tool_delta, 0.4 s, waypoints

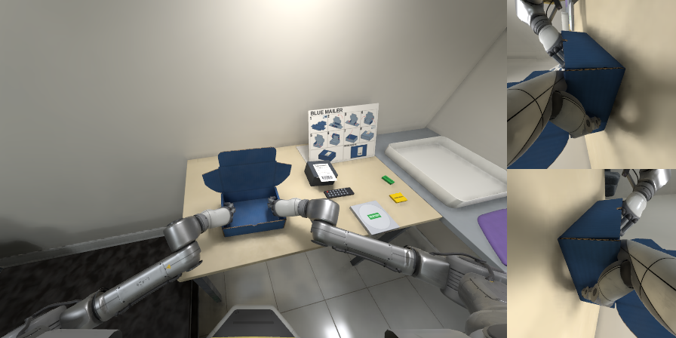R 102 636 417, -15 65 74, -98 -3 -17, 6, tips 16 36 134, 25 58 135, 7 58 136, -12 58 131. L -126 632 380, -8 64 77, -99 3 -12, 6, tips 17 -39 133, 25 -61 134, 7 -61 133, -11 -60 131. Base. Head 0 45. Camera 667, 0 71 71, 100 0 0

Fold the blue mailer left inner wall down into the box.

R500501501499499500499t500499500i500501500m500501500r500501500 L510499509500500500494t501489497i499502499m500499501r499500500 B500500500
